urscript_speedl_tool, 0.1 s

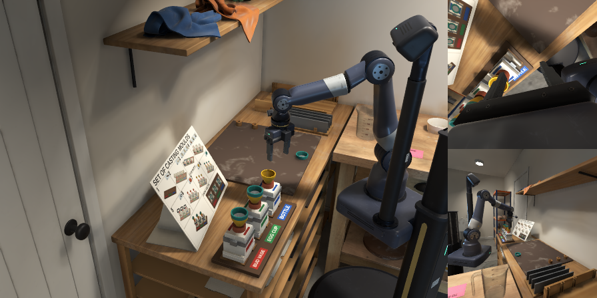R 198 841 1417, -1 100 1, 80 0 60, 74. Base. Camera 1050, 0 50 87, 100 1 0

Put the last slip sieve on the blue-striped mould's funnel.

speedl(in_tool([0.127, 0.233, 0.062, 0.02, -0.06, 0.30]), a=5)
rq_move(84)
set_base([0.000, 0.000, 0.00])
